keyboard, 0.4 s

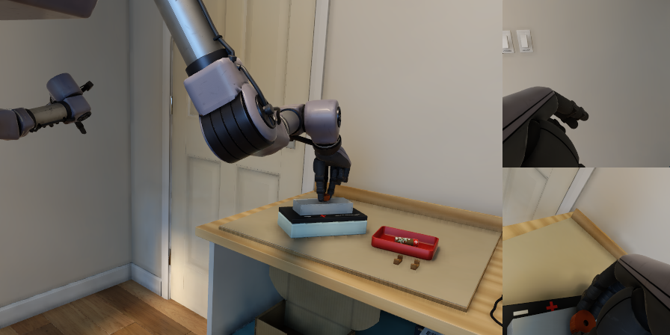R 191 249 955, -1 100 0, 47 1 88, 20, tips 14 30 124, 22 64 125, 5 65 125, -12 42 57, -27 38 52. L -587 146 1308, 9 78 62, 87 24 -44, 96, tips 15 12 123, 26 -105 124, 5 -106 125, -16 -106 122, -40 -102 103. Base. Camera 1151, 1 20 98, 100 -5 0

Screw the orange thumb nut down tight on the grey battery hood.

R> d1 e51 x15 thumb 1 1 -1 index 0 1 0 little 0 2 -2
